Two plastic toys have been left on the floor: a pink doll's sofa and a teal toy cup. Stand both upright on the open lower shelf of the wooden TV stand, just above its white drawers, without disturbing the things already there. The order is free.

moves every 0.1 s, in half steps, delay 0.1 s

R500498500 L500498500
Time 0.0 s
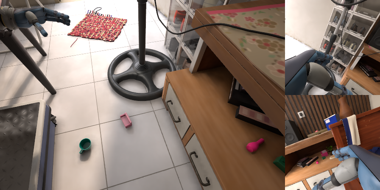C554 R487573214533529590594487470081t513490603i518589604m503590605r489590602e425492156 L431567369587530461459500409081t513510603i518411604m503411605r489410602e393479382

L500500500
Re499498502 L498506499e500508500
R498496499e496498505 L498512499e500514500
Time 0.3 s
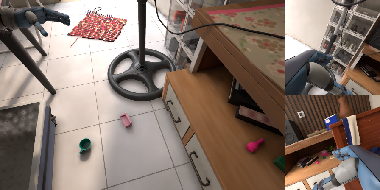C554 R487573215533529590594487470081t513490603i518589604m503590605r489590602e425492157 L431567369587530461459500409081t513510603i518411604m503411605r489410602e393479382

Re494498508 L498518499e498520499
Re493498510 L500524500e498526499
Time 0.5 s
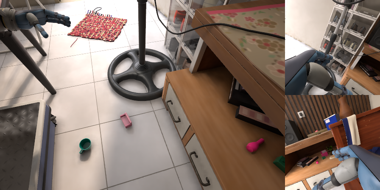C554 R487573214533529590594487470081t513490603i518589604m503590605r489590602e424491157 L431569369587530461459500409081t513510603i518411604m503411605r489410602e393482382

Re492500511 L500530500e500532500
Re490498513 L499534502e500536500
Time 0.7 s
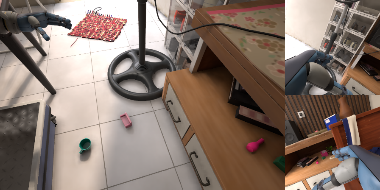C554 R487573214533529590594487470081t513490603i518589604m503590605r489590602e424491158 L431571369587530461459500409081t513510603i518411604m503411605r489410602e393483382

Re489498514 L497538500e500540500
Re490500517 L498540499e500542500
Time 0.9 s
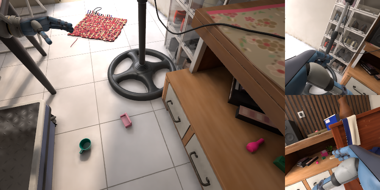C554 R487573214533529590594487470081t513490603i518589604m503590605r489590602e423491159 L431575369587530461459500409081t513510603i518411604m503411605r489410602e393487382

Re488500519 L500540500e500542500
Re487500520 L500540500e500542500
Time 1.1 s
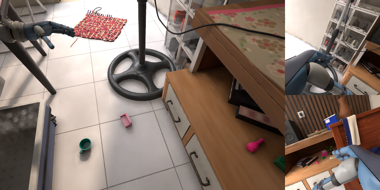C554 R487573214533529590594487470081t513490603i518589604m503590605r489590602e422491161 L431580369587530461459500409081t513510603i518411604m503411605r489410602e393492382

Re487500520 L498538499e501540498
Re489500522 L498534499e500536497
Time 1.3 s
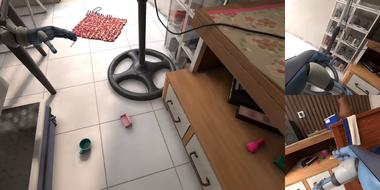C554 R487573214533529590594487470081t513490603i518589604m503590605r489590602e421491163 L431584369587530461459500409081t513510603i518411604m503411605r489410602e393496382

Re490502520 L500530500e500532497
R500500500e491502516 L500526500e500528500
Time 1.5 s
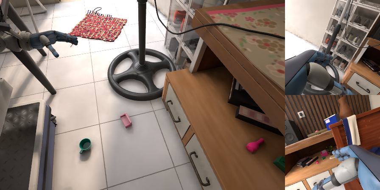C554 R487573214533529590594487470081t513490603i518589604m503590605r489590602e419491165 L431588369587530461459500409081t513510603i518411604m503411605r489410602e393500382

Re493502512 L500520500e500522500
L500514500e500516500
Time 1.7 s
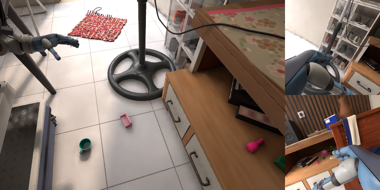C554 R487573214533529590594487470081t513490603i518589604m503590605r489590602e418491167 L431591369587530461459500409081t513510603i518411604m503411605r489410602e393503382

hold
hold
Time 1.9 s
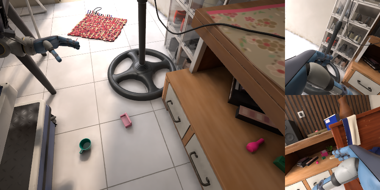C554 R487573214533529590594487470081t513490603i518589604m503590605r489590602e418491168 L431593369587530461459500409081t513510603i518411604m503411605r489410602e393505382

hold
hold
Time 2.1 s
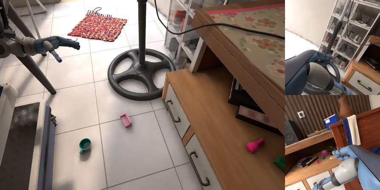C554 R487573215533529590594487470081t513490603i518589604m503590605r489590602e418491169 L432593369587530461459500409081t513510603i518411604m503411605r489410602e393505382

L497500500
hold
L499508494502502501500
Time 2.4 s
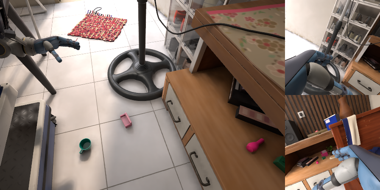C554 R487573215533529590594487470081t513490603i518589604m503590605r489590602e418491169 L431593369587530461459500409081t513510603i518411604m503411605r489410602e393505382

L504524485504506501500t500499500i500501500m500501500r500501500
L506544472506514502500
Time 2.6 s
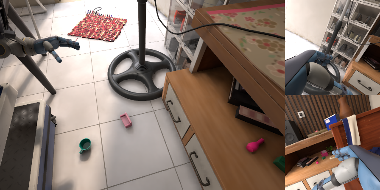C554 R487573214533529590594487470081t513490603i518589604m503590605r489590602e418491168 L431594368587530461459500409081t513510603i518411604m503411605r489410602e393506383

L510562460509522504500m500502500r500502500
L512572454512526507500m500501500r500501500
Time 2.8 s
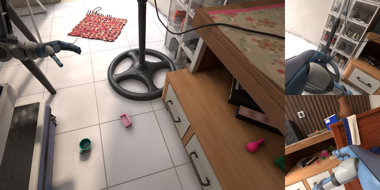C554 R487573214533529590594487470081t513490603i518589604m503590605r489590602e418491168 L432598365585532458455502411081t513509603i518412604m503411605r489411602e394511385

L513576452512530507500t500499501i500501501m500502500r500502500
L513574455514532508500t500499500m500501500r500501500e545566506
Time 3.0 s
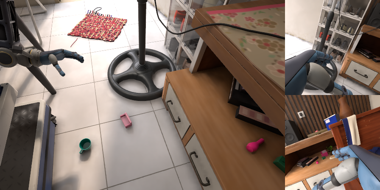C554 R487573215533529590594487470081t513490603i518589604m503590605r489590602e418491168 L433606360580536451446505416081t513509603i518412604m503412605r489412602e397519387

L515568456515534506500t500499501m500501500e551560498
L514558461515534506500
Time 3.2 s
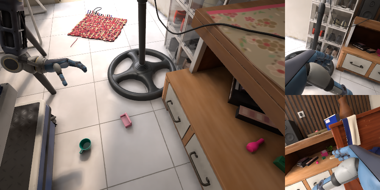C554 R487573215533529590594487470081t513490603i518589604m503590605r489590602e418491169 L434615355573540444437507423081t513509604i518413605m503413605r490413602e401527388

L509548467516532509500
L509540472516532509500
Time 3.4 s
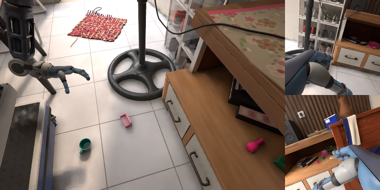C554 R487573215533529590594487470081t513490603i518589604m503590605r489590602e418491169 L436621351564545438427510432081t513508604i518413605m503413605r490413602e407532387

L507540470514534508500i500501500m500501500r500501500
L505544466514534508500t500497501i500502501
